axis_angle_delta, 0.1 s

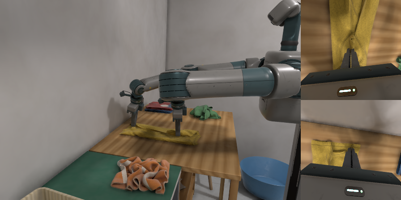R 802 -68 781, 20 -28 -94, -8 -96 27, 3. L 519 5 791, 0 -28 -96, 17 -95 27, 4. Base. Camera 334 1135 1254, 28 -93 -24, -96 -29 1

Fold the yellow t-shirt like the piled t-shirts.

right position: 0.0 0.5 0.3; rotation: 0.93 -0.36 0.00 1.4; gripper: 2.6
left position: 0.0 0.8 0.2; rotation: 0.61 0.35 0.71 0.7; gripper: 3.0
base: 0.0 0.0 0.0
